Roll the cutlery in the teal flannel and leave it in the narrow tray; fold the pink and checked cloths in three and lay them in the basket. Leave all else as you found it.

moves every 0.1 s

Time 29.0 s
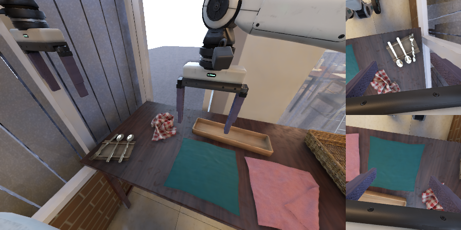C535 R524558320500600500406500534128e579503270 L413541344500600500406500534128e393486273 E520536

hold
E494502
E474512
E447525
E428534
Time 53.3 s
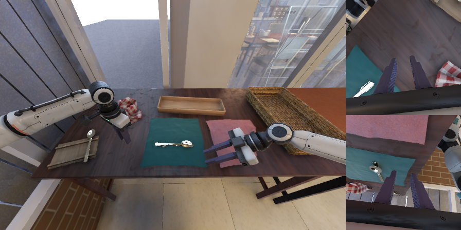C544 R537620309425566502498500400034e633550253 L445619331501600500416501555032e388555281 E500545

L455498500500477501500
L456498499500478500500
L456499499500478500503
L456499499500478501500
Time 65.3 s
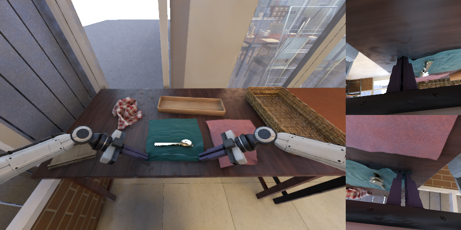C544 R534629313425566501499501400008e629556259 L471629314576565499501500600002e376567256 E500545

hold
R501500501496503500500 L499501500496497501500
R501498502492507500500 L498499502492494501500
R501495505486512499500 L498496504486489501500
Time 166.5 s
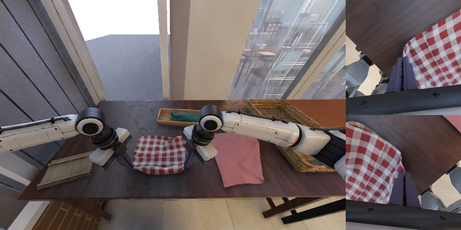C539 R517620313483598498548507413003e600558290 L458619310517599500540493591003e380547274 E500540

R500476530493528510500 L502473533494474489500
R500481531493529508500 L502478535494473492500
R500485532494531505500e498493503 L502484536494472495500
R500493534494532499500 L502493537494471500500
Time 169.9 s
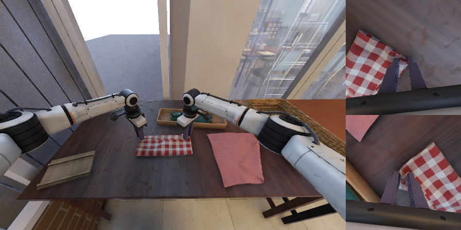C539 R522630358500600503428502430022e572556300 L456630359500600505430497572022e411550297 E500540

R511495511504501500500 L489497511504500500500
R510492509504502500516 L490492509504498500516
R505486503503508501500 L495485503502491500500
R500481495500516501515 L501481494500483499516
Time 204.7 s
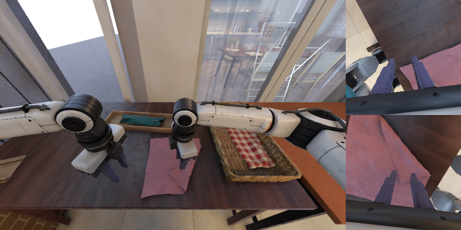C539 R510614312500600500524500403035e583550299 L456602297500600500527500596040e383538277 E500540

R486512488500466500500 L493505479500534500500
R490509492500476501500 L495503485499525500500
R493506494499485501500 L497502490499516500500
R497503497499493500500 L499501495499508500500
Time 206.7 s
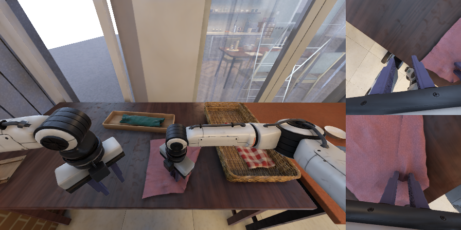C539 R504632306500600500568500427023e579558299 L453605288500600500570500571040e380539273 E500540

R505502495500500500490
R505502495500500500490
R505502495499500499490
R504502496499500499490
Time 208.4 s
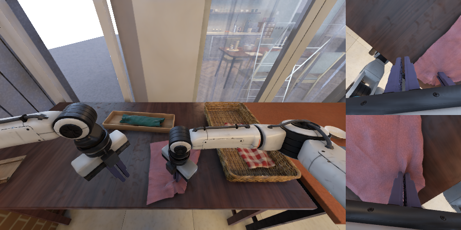C539 R506632303499600500568501427004e581558298 L460608298515599497555494583007e379541273 E500540

L526515537495479483493e501513500
L527516538495479483500e503515502
L527516537496480484500e504516503
L526517534497484487500e508516507
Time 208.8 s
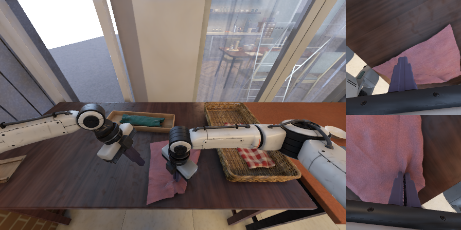C539 R506632303499600500568501427004e581558298 L472615314539592498526491596000e381547275 E500540

L525518530498489491500e512515511
L523519525500494495500e516513514
L520520521501497498500
L516520517
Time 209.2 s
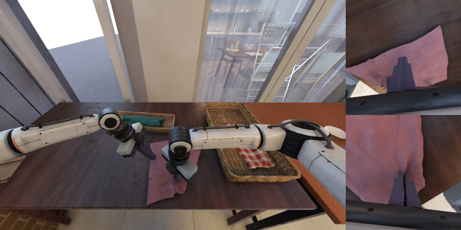C539 R506632303499600500568501427004e581558298 L481624324545589500518491598000e388554281 E500540

L513519513
L508517508
L504514504
L501509502
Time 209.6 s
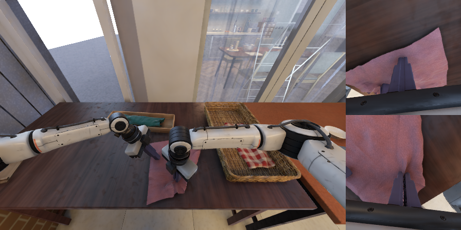C539 R506632303499600500568501427004e581558298 L484630327545589500518491598000e393558284 E500540

L500506500
R500502500
R499502501499500499517 L499504500
R498501502 L498504501
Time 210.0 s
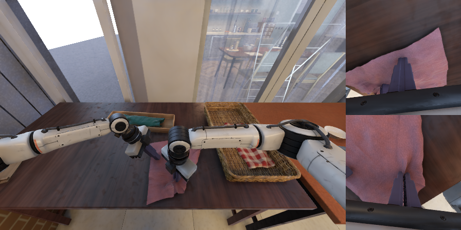C539 R506632304500600500568500427004e581558299 L484630327545589500518491598000e393558284 E500540

R497501503500500500524 L497504502
R497501504 L496504504
R497501504500500500518 L494504505
R497501504 L492504506
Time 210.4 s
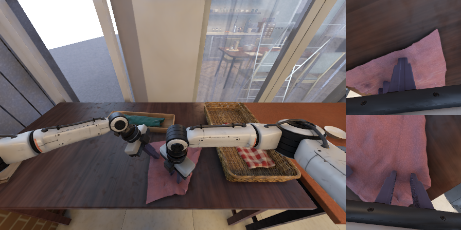C539 R504632305500600500568500427033e579558299 L483630329546589500518491598000e393558284 E500540

R497501504 L491504508
R498501503 L491504508
R498501502 L491504507
R499501502 L493504505
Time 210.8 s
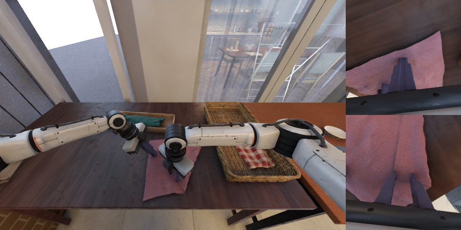C539 R504632306500600500568500427033e578558299 L480630332546589500518491598000e393558284 E500540

R499501502 L494504504
hold
hold
hold
R501501499500500500490
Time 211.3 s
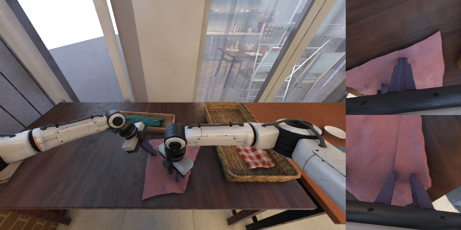C539 R503632306500600500568500427033e578558299 L479630333546589500518491598000e393558284 E500540

R502501498500500500490
R503501497500500500490
R504501497500500500490
R504501497499500500490
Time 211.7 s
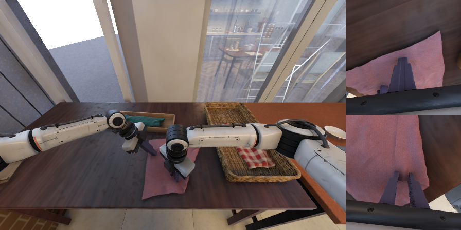C539 R505632305500600500568500427024e579558299 L479630333546589500518491598000e393558284 E500540

R503501497499500500490
R502501497500500500490
R502501498500500500493
R502501499500500500493
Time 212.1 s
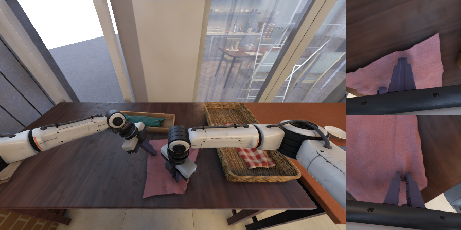C539 R506632304499600500568501427011e580558298 L479630332546589500518491598000e393558283 E500540

R501501500500500500493
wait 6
R501500500
R502499499
R503497498
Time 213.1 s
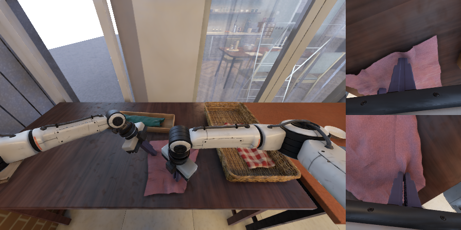C539 R506632304499600500568501427005e581558298 L479630332546589500518491598000e393558283 E500540

R505495497
R508493496
R510493495
R511493494499500499496
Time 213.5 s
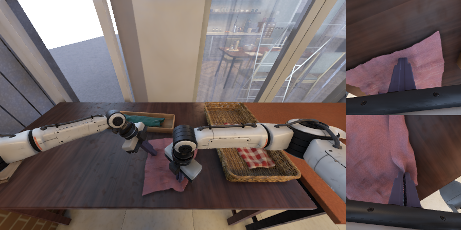C539 R509629302500600500568501427004e584557298 L479630333546589500518491598000e393558283 E500540

R511493495
R511494496
R510495496
R509496497500500500509
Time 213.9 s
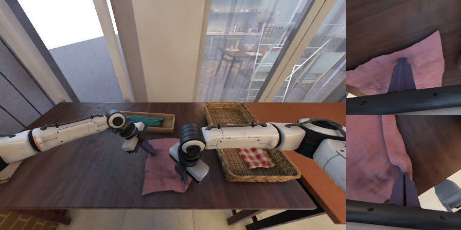C539 R513626300500600500568500427003e589555297 L479630333546589500518491598000e393558283 E500540

R506497498
R504498498
hold
hold
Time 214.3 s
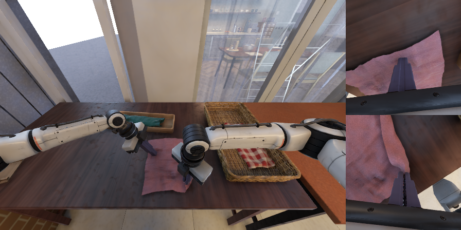C539 R516625299500600500568500427003e591555296 L479630333546589500518491598000e393558283 E500540

hold
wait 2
R503499500500500500490
R508498499500501500500
R514497498499502501500 L498503500
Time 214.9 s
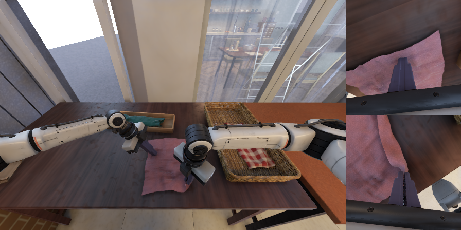C539 R518625299500600500568501426003e592554295 L479630333546589500518491598000e393558283 E500540

R518496497499505502500 L498501499500500501510
R520497500499512504500 L498495498500501501508
R520499504499517507500 L498488496500502501517
R517501505498519508500 L498483488501505504500
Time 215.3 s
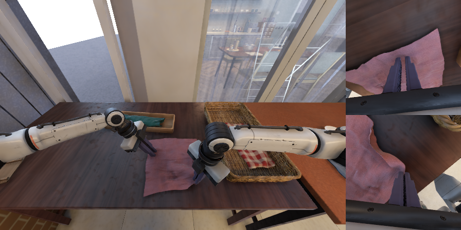C539 R526624299491600499552504415003e604554288 L479627331544590500520491598010e392557283 E500540

R512502505498518507500 L497484477502509508517e497485502
R506501504499512505500 L496488464503514511500e498483503
R502501503 L494492454504518514532e499485503
L493493449505520516500e504486506
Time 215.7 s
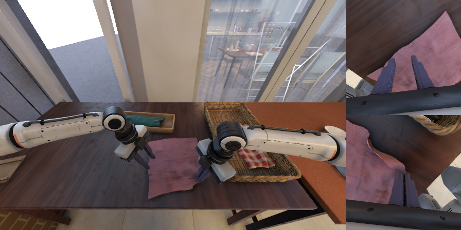C539 R529624300485599500539506408003e612555282 L476622314527596497543491590038e391550284 E500540

R500500500500501500500 L493494448504521517500e509487510
L494495451504520516500
L495496457503517514500
L496497468502512510500
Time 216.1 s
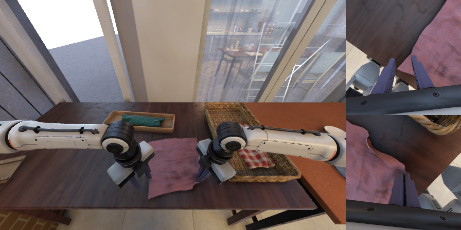C539 R529624300485599500539506408003e612555282 L474620294504600500567497575038e395546288 E500540

L497498480501508507503
L499499490
hold
hold
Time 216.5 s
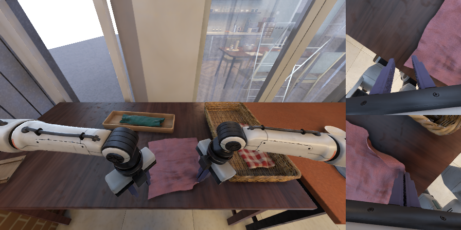C539 R529624300485599500539506408003e612555282 L473619291500600500570500571041e399545291 E500540

L500500500500501500500
hold
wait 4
L501501499
hold
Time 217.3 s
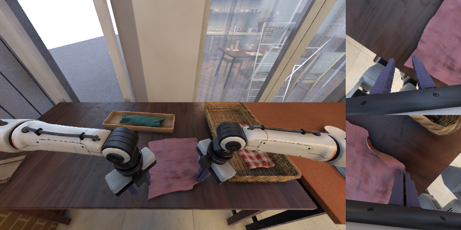C539 R529624300485599500539506408003e612555282 L473619291500600500571500571041e399545291 E500540

L500500500
hold
L500500500
L502503499500498500500
L505507497500497500500
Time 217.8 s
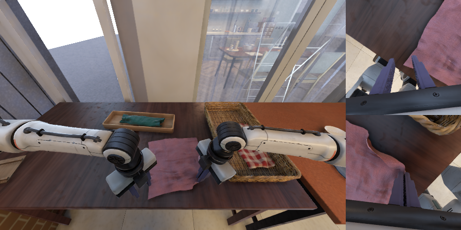C539 R529624300485599500539506408003e612555282 L474620290500600500569500572041e399546291 E500540

L509512495500496500500
L511517494500494500500
L511519495500494500500
L510519496500495500500
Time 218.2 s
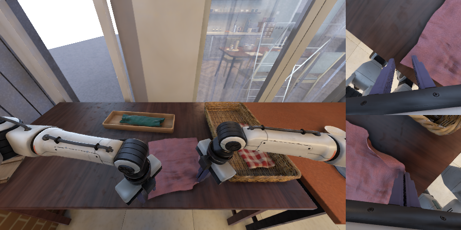C539 R529624300485599500539506408003e612555282 L479628288500600500564500577041e404550293 E500540

L506516497500497500500
L503513498500498500500
L501508499
L500505500500500499489
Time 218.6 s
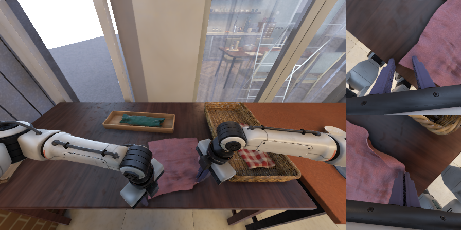C539 R529624300485599500539506408003e612555283 L480632287500600500562500579041e406554294 E500540

L501505502
L502505503499500500479
L503505503499500501500
L502505502499500501490
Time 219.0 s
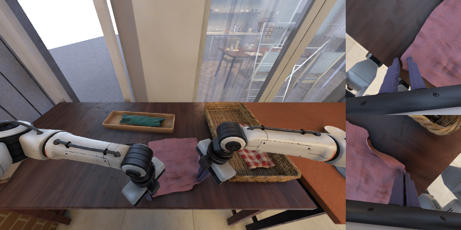C539 R529624300485599500539506408003e612555283 L481632289500600501562499579011e406554294 E500540

L503505503
L502505503499500501495
L503505505499500500495
L502505504
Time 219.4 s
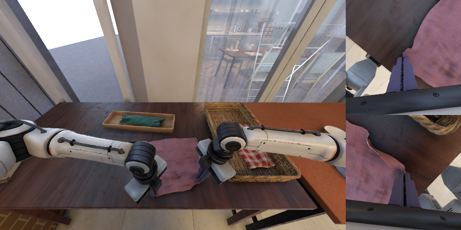C539 R529624300485599500539506408003e612555283 L482632290500600500562500579002e408554295 E500540

L501505503500500500500
hold
hold
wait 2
L500501503500497498500
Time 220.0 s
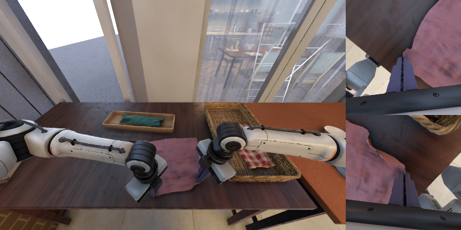C539 R529624300485599500539506408003e612555283 L483632291500600500562500579002e408554295 E500540

L500496506500493495500
R500499502499503501500 L499489508500487492500e481493491
R500496504498508502500 L498483511499482490500e475492487
R501493507496515503500 L499480514498478489500
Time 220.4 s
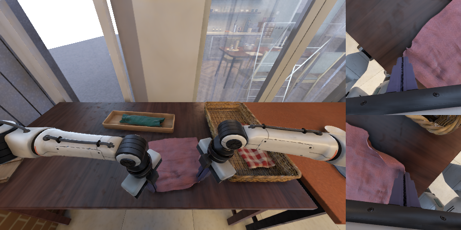C539 R529623301484599499536505407003e612555282 L482628293509600500550495587002e400552291 E500540

R501491510494521505500 L498481515497475488500
R501488513492527506500e509495493 L498484516496475489500
R501487515490531507500e510495492 L498487516495476491500
R500488517490532506500e506497495 L498490517495476493500
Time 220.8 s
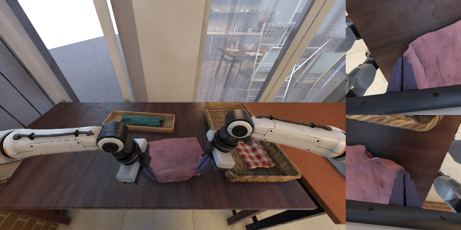C539 R529618307474596496495495400003e616553279 L482620301526596502510496599002e391551284 E500540

R500491517491533504500 L497492517495477495500
R499494517493533500500 L497495516495477498500
R498499518493533496500 L496499516495476502500
R497503518493533493500 L496503516494477506500
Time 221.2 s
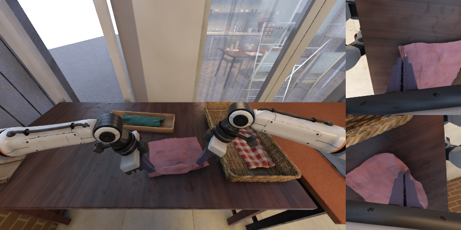C539 R529616313470596498454484413003e614553280 L480618307529596504478503598002e389551282 E500540

R497505518493533492500 L496504517494478507500
R498505517494530492500 L497504515495480507500
R498504514495525493500e482495515 L497504512495482506500
R499503510496518495500e486496511 L498503508496487505500
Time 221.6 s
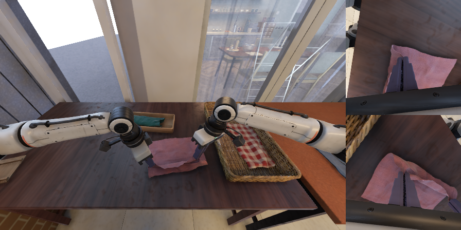C539 R528618321482598499416484448003e606553287 L479619314518598503445508583002e396551288 E500540

R499502506498511497500 L499502505498492503500
R500501503499505499500
hold
R500500500 L500500500
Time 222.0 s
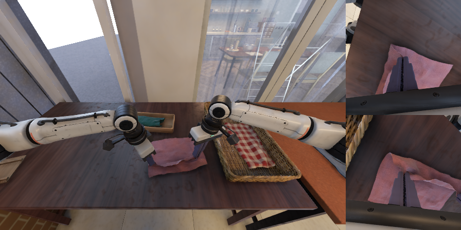C539 R528618323485599498411485457003e604553289 L479620316515599502439508579002e398551289 E500540

L500500500500500500500
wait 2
R501503502500503498500 L500503502500498501500
R502507505500506497500 L501506503499496503500
R503512509500509495500 L501510506499492505500
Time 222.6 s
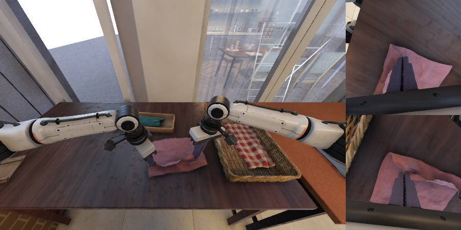C539 R528619324487599499409488461003e603553290 L479621316513599502437507577002e399551290 E500540

R504516511500512494500 L502513508499488506500
R504517513500514493500 L502515508498487507500e519501511
R504517513500514493500 L503514508498488507500
R503513510500511495500 L502510507499491505500
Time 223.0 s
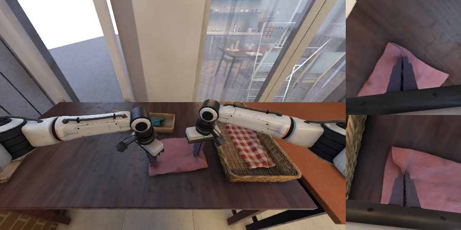C539 R530626329497600500402497479003e597555292 L480627320503600500424502565002e407552294 E500540

R502508507500507497520 L501507504500494503520
R502503504500503498500 L499503503500497501500
R502501503 L498501502
L498500502500500500500
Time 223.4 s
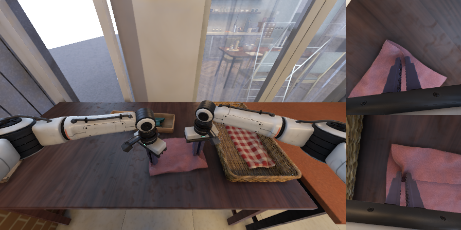C539 R531629331500600500401500486021e595556293 L480629321500600500420500560021e409553295 E500540

R501500502
L499500501
R502500502 L498500501
R503500504 L496500503
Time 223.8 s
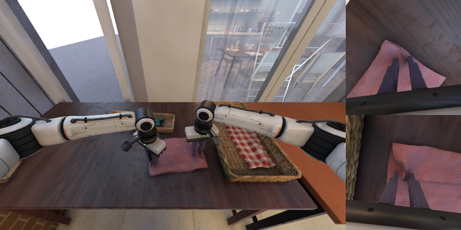C539 R531629332500600500401500486023e595555293 L479629322500600500420500560022e409553295 E500540

R504500505 L494501504
R505501508 L492501506
R508501511 L490500508
R510500513 L487499510
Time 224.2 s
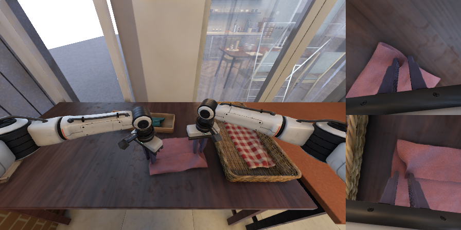C539 R534629335500600500401500486023e595555293 L476629324500600500420500560022e407553294 E500540

R511498515500500500503 L485498511500500500504
R509493515500499500500 L486495511
R507489513500496500510 L490490511500500500511
R503487514501489500500 L494486515
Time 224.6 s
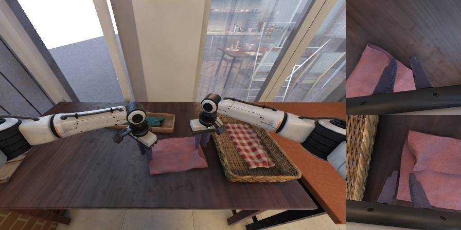C539 R538626342500600499401500483033e595554294 L470627329500600500420500560033e404551293 E500540

R499486517501482500507 L498485520500500500507
R495487521500473500500e485487509 L501488525
R492490523500466500500 L503491529
R492493523500465500500 L504492530
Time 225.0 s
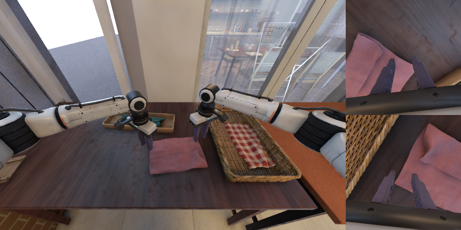C539 R537621349500600500411499454040e589549297 L470622338500600499420501560040e409549296 E500540

R493495520500469500500 L504494526
R495496515501478500500 L503496518
R496497509501486500500 L502498511
R498499504501493500500 L501499506
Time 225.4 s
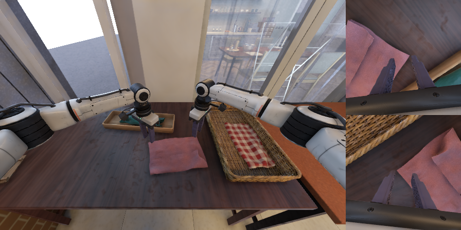C539 R534619357500600499438499421040e582548300 L471619348500600499420501560040e415548298 E500540

hold
hold
hold
R500504501 L499504500
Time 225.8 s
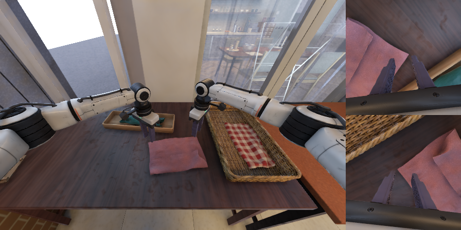C539 R533619357500600500440500420040e582548300 L471619348500600500420500560040e415548299 E500540

R500508501 L499508500
R500513500 L500513500e500503499
R500517500500499500500 L500517499e500504499
R500519501 L500520499
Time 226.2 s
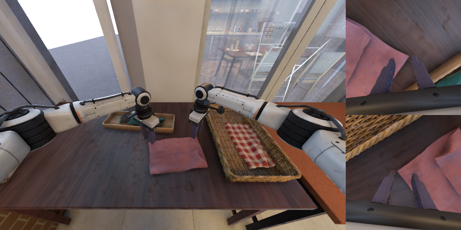C539 R533625357500600500440500420040e581551300 L471625348500600500420500560040e415550298 E500540

R500520500 L500520500
R500516500 L500516500
R500511500 L500511500
R500507500 L500507500
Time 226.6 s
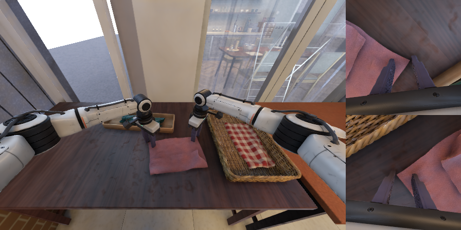C539 R534631357500600500440500420040e580554299 L471631348500600500420500560040e416553298 E500540

R500505500500500500490 L500505499500499500490
R499504499 L502505498
R497503497500500499480 L504505497500500501479
R497503495 L504505497
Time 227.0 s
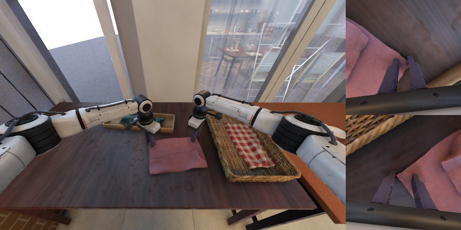C539 R533632357500600500440500420032e580555300 L472632348500600500420500560019e417553298 E500540

R497503495500500500490 L502505497500500501491
R498504496500500500490 L504505495
R497503495500500500490 L503505496500500500495
R497503495499500500490 L504505495500500500495
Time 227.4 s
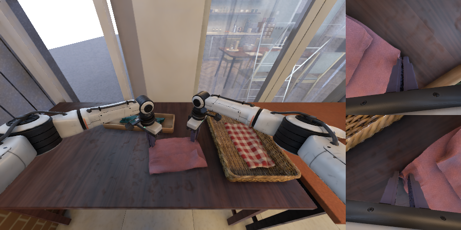C539 R532632356500600501440500420022e581555299 L474631347500600500420500560003e417553298 E500540

R498503496499500500493 L503505496
L503506497
R500503499500500500495
hold
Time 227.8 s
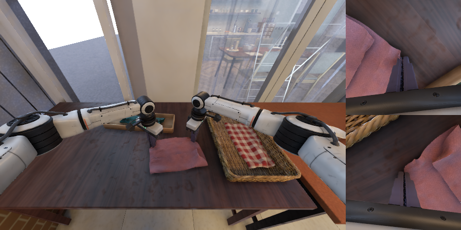C539 R531632354500600500441500420002e581555299 L475631346500600501420499560003e417553299 E500540

hold
hold
R500503499 L501505498499501499500
R500499497499497502500 L501501496500504498500
R500494495499492505500 L502496493501508495500
